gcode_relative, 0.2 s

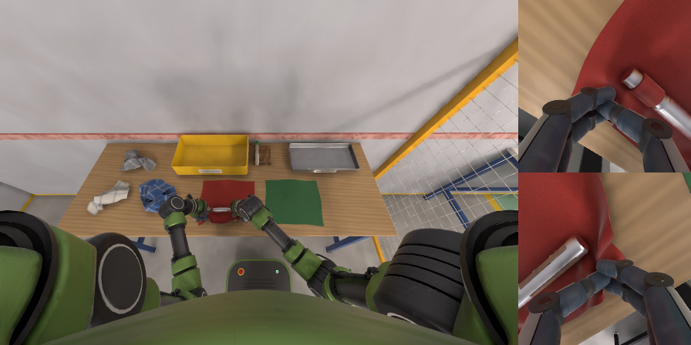R 371 84 26, -1 -2 -100, -56 -83 2, 0, tips 0 -3 141, 12 1 143, -12 5 144. L 373 278 25, -1 1 -100, 57 -82 -2, 0, tips 0 -2 142, 12 3 144, -12 3 144. Base. Head 0 58. Camera 101 1 882, 53 0 -85, 0 -100 0

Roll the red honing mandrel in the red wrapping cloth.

T1 G91 G1 X0.9 Y0.4 Z3.0
T2 G91 G1 X0.6 Y-0.1 Z3.3
